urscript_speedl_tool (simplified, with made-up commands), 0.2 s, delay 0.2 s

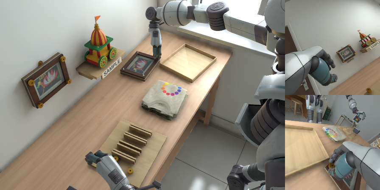R 79 1054 1421, 1 100 0, -5 0 -100, 15, tips 22 41 152, 34 77 155, 8 75 153. L -171 865 517, -56 64 53, 46 77 -44, 24, tips 21 -35 153, 30 -80 155, 6 -80 155. Base. Camera 1112, -1 71 71, 100 1 0

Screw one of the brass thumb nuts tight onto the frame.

right: speedl(in_tool([0.000, -0.002, 0.006, 0.00, 0.00, 0.00]), a=5)
right: rq_move(254)
right: set_thumb([0.000, 0.000, 0.000])
right: set_index([0.000, 0.000, 0.000])
right: set_middle([0.000, 0.000, 0.000])
left: speedl(in_tool([0.000, 0.000, 0.000, 0.00, 0.00, 0.00]), a=5)
left: rq_move(203)
left: set_thumb([0.000, 0.000, 0.000])
left: set_index([0.000, 0.000, 0.000])
left: set_middle([0.000, 0.000, 0.000])
set_base([0.000, 0.000, 0.00])
